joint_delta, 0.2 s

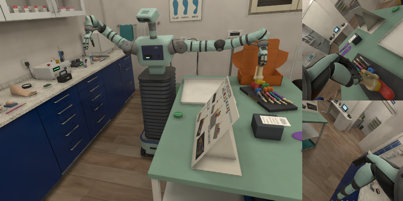R joints 49 129 -19 110 142 -78 42, 392 -404 395, 0 1 -100, 100 0 0, 81, tips 13 -10 103, 18 89 104, 3 90 105. L joints 0 86 54 33 112 -108 -20, 252 803 221, 1 1 -100, -99 -13 -1, 20, tips 18 -23 104, 18 -54 105, 3 -58 104. Torso joints 243. Base. Camera 1640 435 600, -86 -27 -44, -26 96 -8

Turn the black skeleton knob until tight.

R496500506500500499503500t500500500 L511505491487497503491485t490486495i499507498m500503499 B500500500
